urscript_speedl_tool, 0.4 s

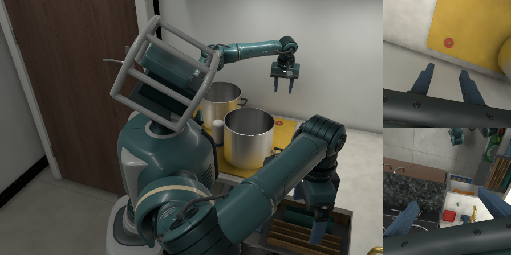R 217 598 520, 0 100 0, -4 0 100, 110. L 358 768 1359, 4 99 12, -96 1 27, 47. Base. Camera 951, -2 57 82, 100 4 0

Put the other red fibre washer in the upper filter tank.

speedl(in_tool([0.000, 0.000, 0.000, 0.00, 0.00, 0.00]), a=5) # right
rq_move(0) # right
speedl(in_tool([0.016, 0.000, 0.113, 0.00, 0.00, 0.00]), a=5) # left
rq_move(145) # left
set_base([0.000, 0.000, 0.000])
